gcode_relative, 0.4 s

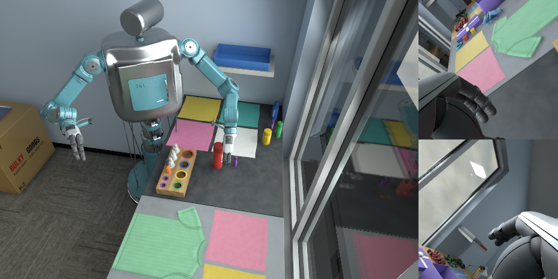R 558 -350 383, 74 7 -67, 66 6 74, 96, tips 15 -12 123, 21 106 124, 4 106 125. L 551 264 138, -1 0 -100, -93 37 1, 34, tips 15 -22 125, 22 -71 126, 4 -71 125. Base. Camera 1444 -196 1193, -68 28 -68, 36 93 2

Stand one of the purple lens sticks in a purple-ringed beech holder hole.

T2 G91 G1 X-29.9 Y59.1 Z-20.4 A-0.2 B-0.1 C-4.3 S33.9
